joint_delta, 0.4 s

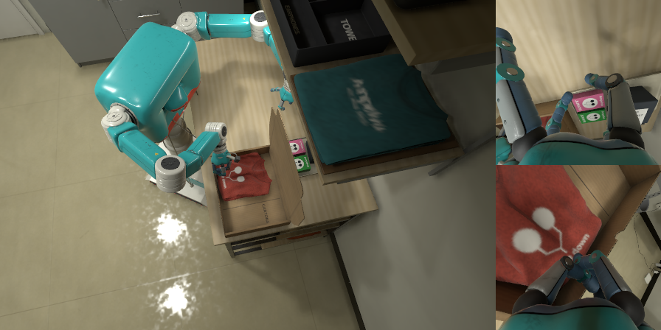R joints 100 44 -100 119 -107 94 61, 435 -214 60, 33 -47 -82, -82 -58 0, 0, tips 0 24 80, -15 0 95, 0 -1 110, -97 0 107. L joints 93 41 -72 70 -85 95 114, 564 173 147, 0 1 -100, 41 91 1, 30, tips 0 22 123, 96 0 108, 0 -22 123, -91 0 113. Torso joints 362. Base. Camera 705 -587 1226, -16 36 -92, 92 40 0

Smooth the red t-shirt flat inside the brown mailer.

R510495492483506491511500t500500505i496500492m500491492r499500499 L502501501500501501500501t500500500i500500500m500499500r498500498 T498 B500500500
